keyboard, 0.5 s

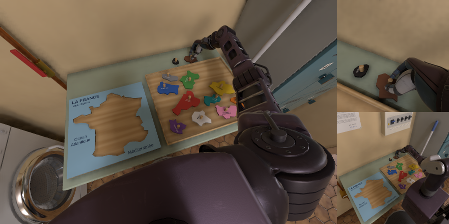R 129 480 595, -42 90 -12, -27 0 96, 8, tips 13 25 105, 13 54 105, 5 36 62, -8 34 56, -18 33 50. Camera 1383, 0 89 45, 100 0 0

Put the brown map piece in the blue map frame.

> x7 thumb 1 7 -2 index 1 -7 -2 middle 0 0 -1 ring 0 0 -2
